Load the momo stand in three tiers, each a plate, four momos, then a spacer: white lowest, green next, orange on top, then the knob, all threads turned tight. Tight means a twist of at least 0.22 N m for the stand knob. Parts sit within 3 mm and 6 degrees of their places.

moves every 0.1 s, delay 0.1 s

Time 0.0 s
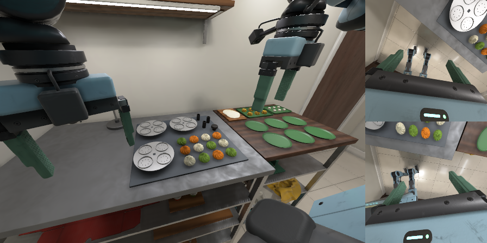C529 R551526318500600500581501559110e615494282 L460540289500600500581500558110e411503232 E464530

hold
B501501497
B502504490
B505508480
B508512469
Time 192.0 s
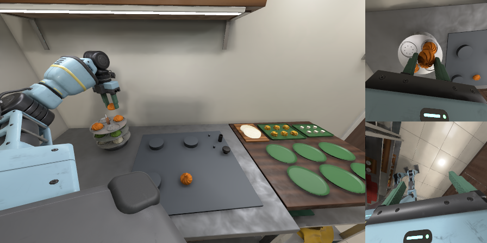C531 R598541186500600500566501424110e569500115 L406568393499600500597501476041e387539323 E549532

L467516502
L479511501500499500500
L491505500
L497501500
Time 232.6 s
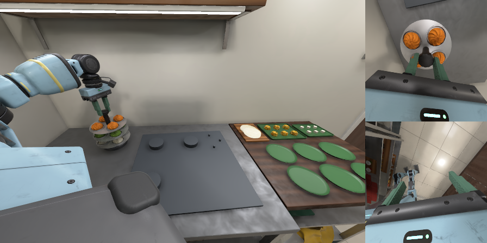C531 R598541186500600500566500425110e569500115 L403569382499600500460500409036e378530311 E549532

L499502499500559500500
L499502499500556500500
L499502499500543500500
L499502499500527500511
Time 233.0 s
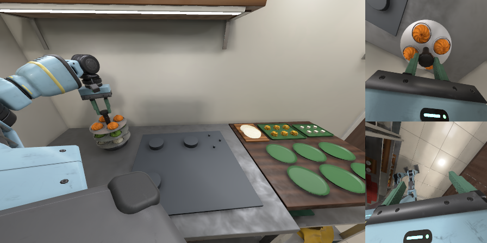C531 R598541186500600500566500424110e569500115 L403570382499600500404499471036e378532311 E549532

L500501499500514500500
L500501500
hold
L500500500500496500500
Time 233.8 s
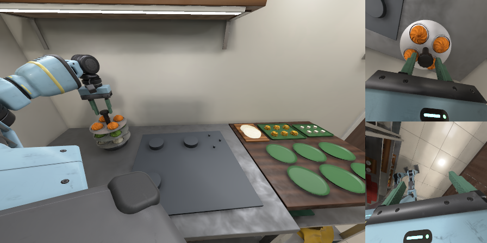C531 R598541186500600500566500424110e569500115 L403570382499600500407499464047e378531311 E549532

L501500501500444500500
L500500501499445500500
L500500500499445500500
L500500500500445500500
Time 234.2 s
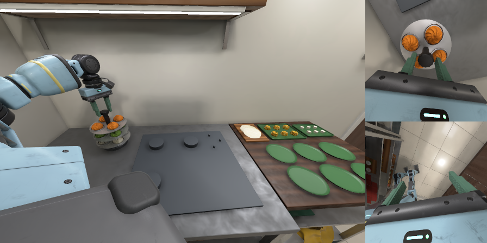C531 R598541186500600500566500424110e569500115 L403570382499600500463500407047e379530311 E549532

L500500500500444500500
L500500501500444500500
L500500501500444501500e501498500
L500500500500445500500
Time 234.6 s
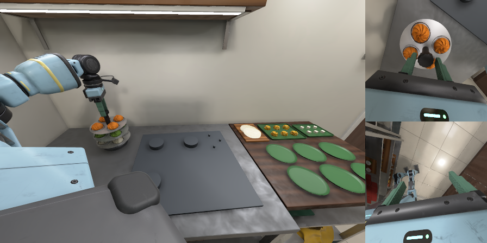C531 R598541186500600500566500424110e569500115 L403570382499600500544500410047e379528310 E549532

L500500500500445500500
L499500500500444500500
L499500500500445500500
L499500500500445500500e500497499
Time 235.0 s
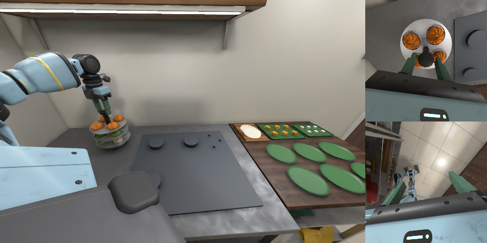C531 R598541186500600500566500425110e569500115 L403570382499600500596501472047e379526310 E549532

L500500500500444500500
L500500500500444500500
L500500500500445500500
L499500500500445500500
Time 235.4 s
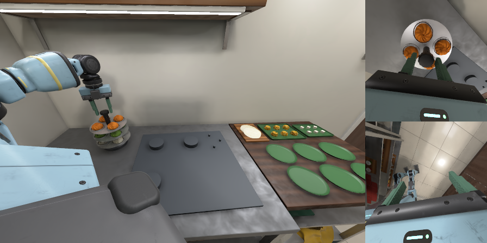C531 R598541186500600500566500424110e569500115 L403570382499600500585501552047e380524310 E549532

L500500500500444500500
L500500499500444500500
L500500499500445500500
L500500499500445500500e501494498
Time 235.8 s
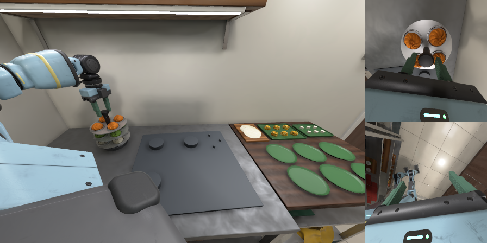C531 R598541186500600500566500424110e569500115 L403570382499600499519501598047e381520309 E549532

L500500500500445500500
L500500500500448500500
L500500500500467501500
hold
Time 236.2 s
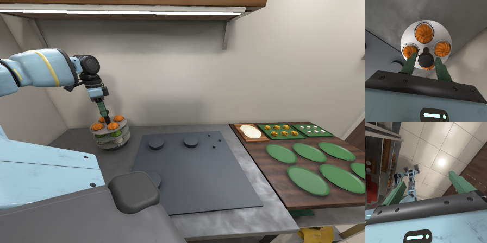C531 R598541186500600500566500424110e569500115 L403570382499600499442500581047e382517308 E549532

L500500500
L500500500500500500500
hold
hold
L500500500500500500460
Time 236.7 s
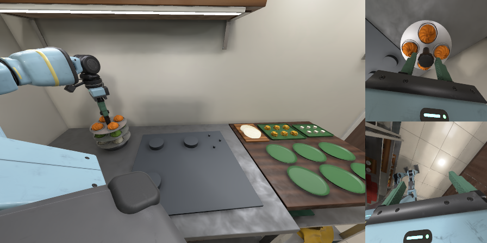C531 R598541186500600500566500424110e569500115 L403570382499600499434500575047e382516308 E549532

L500500500500500500460
L500500500500500500461
hold
L500500500500504500500
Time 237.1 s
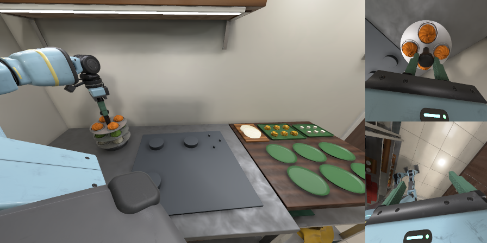C531 R598541186500600500566500424110e569500115 L403570382499600499434500575036e382516308 E549532

L500500500500524499500
L500501500500546499500
L500501500500557500500
L500501500500558500500
